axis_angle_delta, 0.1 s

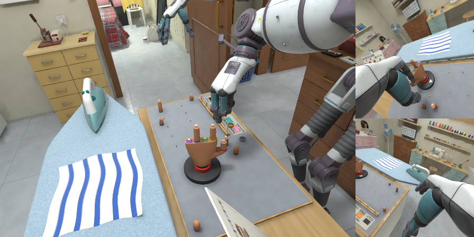R 662 -364 267, -6 25 -97, 97 24 0, 119, tips 21 -14 152, 30 130 154, 6 130 154. L 648 151 172, 2 2 -100, -77 -64 -3, 19, tips 21 -30 154, 23 -86 155, 9 -54 92. Camera 872 661 573, -13 -79 -60, -97 22 -10

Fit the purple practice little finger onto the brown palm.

right position: 0.0 0.0 0.0; thumb: 0.0 0.0 0.0; index: 0.0 0.0 0.0; middle: 0.0 0.0 0.0
left position: -1.5 -1.7 -5.1; rotation: -0.05 0.04 1.00 1.1; gripper: 1.9; thumb: 0.0 0.0 0.0; index: 0.0 0.0 0.0; middle: 0.0 0.0 0.0
